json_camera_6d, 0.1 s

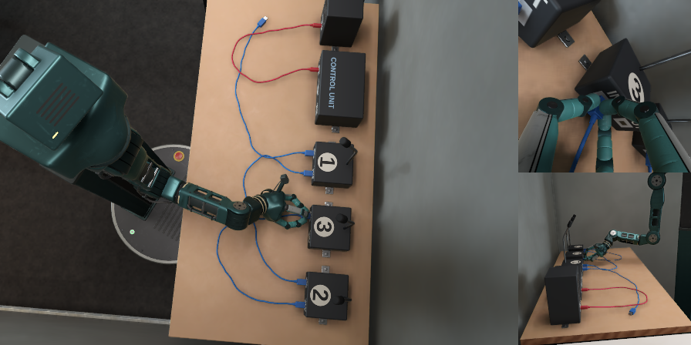R 141 131 1444, 87 29 39, 2 79 -62, 5, tips 0 -15 150, 1 1 145, -14 8 150. Base. Camera 1487, 0 -21 -98
{"arm": {"position": [0.141, 0.131, 1.444], "rotation": [0.487, -0.544, -0.684, 0.016, 0.788, -0.616], "gripper": 0.005, "thumb": [0.000, -0.015, 0.150], "index": [0.001, 0.001, 0.145], "middle": [-0.014, 0.008, 0.150]}, "base": [0.000, 0.000, 0.000]}

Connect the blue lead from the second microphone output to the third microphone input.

{"arm": {"position": [0.140, 0.131, 1.444], "rotation": [0.485, -0.542, -0.686, 0.014, 0.789, -0.614], "gripper": 0.015, "thumb": [0.000, 0.006, 0.137], "index": [-0.016, -0.009, 0.130], "middle": [0.015, -0.008, 0.129]}, "base": [0.000, 0.000, 0.000]}
